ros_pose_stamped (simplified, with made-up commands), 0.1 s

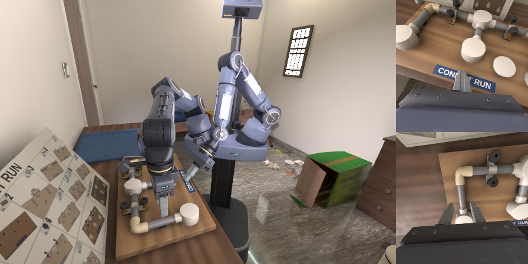R 666 -133 96, -1 0 -100, -83 -56 0, 40. L 442 -123 35, 50 -47 -73, -67 -74 1, 0. Base. Camera 1032 40 478, -91 -19 -36, -22 97 4
right_pose: {position: {x: 0.6660, y: -0.1325, z: 0.0958}, orientation: {x: 0.884, y: -0.467, z: -0.003, w: 0.000}}
right_gripper: {position: 0.0400}
left_pose: {position: {x: 0.4417, y: -0.1231, z: 0.0355}, orientation: {x: 0.867, y: -0.332, z: 0.344, w: 0.139}}
left_gripper: {position: 0.0000}
base: {forward: 0.0000, left: 0.0000, turn_left: 0.000}

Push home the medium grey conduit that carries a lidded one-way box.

right_pose: {position: {x: 0.6669, y: -0.1330, z: 0.0834}, orientation: {x: 0.884, y: -0.467, z: -0.002, w: 0.000}}
right_gripper: {position: 0.0331}
left_pose: {position: {x: 0.4380, y: -0.1140, z: 0.0142}, orientation: {x: 0.877, y: -0.335, z: 0.321, w: 0.122}}
base: {forward: 0.0000, left: -0.0001, turn_left: 0.000}
